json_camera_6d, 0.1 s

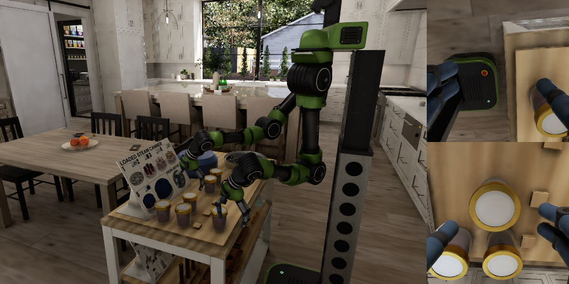R -108 205 1280, 2 96 29, 98 4 -20, 84, tips 0 -51 145, 12 50 147, -12 50 147. L 69 288 1024, 2 96 28, -84 -14 52, 83, tips 0 51 146, 12 -50 146, -12 -49 146. Base. Camera 1516, 0 -96 -29
{"right": {"position": [-0.108, 0.205, 1.280], "rotation": [0.201, -0.286, 0.937, 0.979, 0.040, -0.198], "gripper": 0.084, "thumb": [0.000, -0.051, 0.145], "index": [0.012, 0.050, 0.147], "middle": [-0.012, 0.050, 0.147]}, "left": {"position": [0.069, 0.288, 1.024], "rotation": [-0.537, 0.247, -0.807, -0.843, -0.136, 0.520], "gripper": 0.083, "thumb": [0.000, 0.051, 0.146], "index": [0.012, -0.050, 0.146], "middle": [-0.012, -0.049, 0.146]}, "base": [0.000, 0.000, 0.000]}

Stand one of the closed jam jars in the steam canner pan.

{"right": {"position": [-0.109, 0.221, 1.286], "rotation": [0.201, -0.286, 0.937, 0.979, 0.040, -0.198], "gripper": 0.084, "thumb": [0.000, -0.052, 0.145], "index": [0.012, 0.051, 0.146], "middle": [-0.012, 0.050, 0.147]}, "left": {"position": [0.070, 0.288, 1.024], "rotation": [-0.537, 0.246, -0.807, -0.844, -0.136, 0.520], "gripper": 0.084, "thumb": [0.000, 0.051, 0.146], "index": [0.012, -0.050, 0.146], "middle": [-0.012, -0.050, 0.146]}, "base": [0.000, 0.000, 0.000]}
